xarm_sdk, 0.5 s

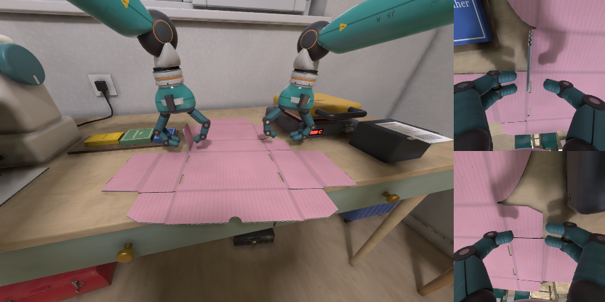R 596 -166 786, -1 11 -99, 4 -99 -11, 46, tips 0 -32 129, 12 31 130, -12 31 130. L 554 109 794, 1 -9 -100, 3 -100 9, 39, tips 0 30 131, 12 -26 133, -12 -26 133. Base. Head 0 31. Camera 193 0 989, 85 0 -52, 0 -100 0
right.set_servo_cartesian([596.2, -165.5, 786.3, -173.5, 0.1, 2.3])
right.set_gripper_position(311)
right.move_thumb(0.0, -32.2, 129.2)
right.move_index(11.5, 31.0, 130.5)
right.move_middle(-11.5, 31.1, 130.2)
left.set_servo_cartesian([554.0, 109.4, 793.6, 174.6, -0.6, 1.6])
left.set_gripper_position(263)
left.move_thumb(0.0, 29.8, 130.9)
left.move_index(11.5, -26.3, 132.6)
left.move_middle(-11.5, -26.2, 132.9)
base.move(0.0, 0.0, 0.0)
head.move(0.1, 31.4)

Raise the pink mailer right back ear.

right.set_servo_cartesian([596.9, -166.4, 771.4, -173.6, 0.1, 2.3])
right.set_gripper_position(313)
right.move_thumb(0.0, -32.2, 129.1)
right.move_index(11.5, 31.0, 130.9)
right.move_middle(-11.5, 30.8, 130.4)
left.set_servo_cartesian([521.2, 89.2, 793.8, 177.4, -0.5, 1.8])
left.set_gripper_position(530)
left.move_thumb(0.0, 47.8, 144.9)
left.move_index(11.5, -48.1, 146.3)
left.move_middle(-11.5, -47.8, 146.6)
base.move(0.0, 0.1, 0.0)
